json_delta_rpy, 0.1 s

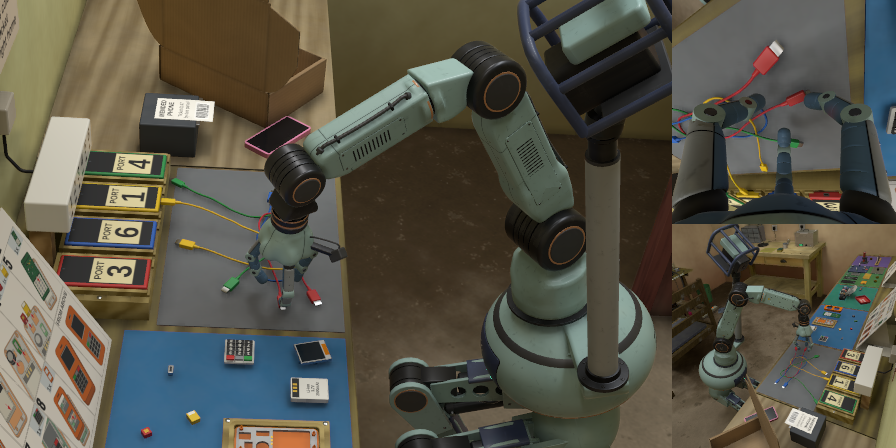R 473 150 34, 2 -14 -99, 79 60 -7, 50, tips 0 -33 146, 29 17 147, -28 16 147. Base. Camera 556 1529 1227, -9 -79 -61, -99 5 9

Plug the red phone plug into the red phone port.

{"arm": {"position": {"x": 0.0, "y": 0.0, "z": -3.0}, "rotation": {"roll": 0.0, "pitch": 0.0, "yaw": 0.5}}}
